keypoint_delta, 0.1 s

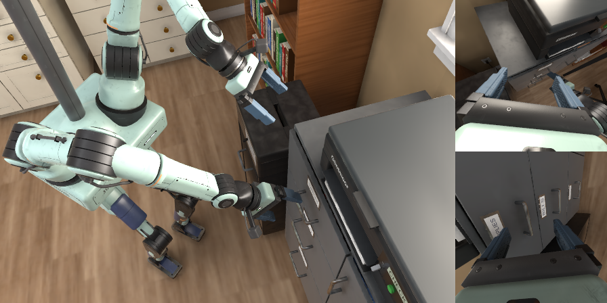R 53 924 463, 65 74 15, -72 67 -17, 88. L 40 676 614, 65 71 -25, -36 0 -93, 93. Camera 1682, -9 81 58, 99 11 0

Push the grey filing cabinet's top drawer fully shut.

R464475490502497502494503501 L500500500
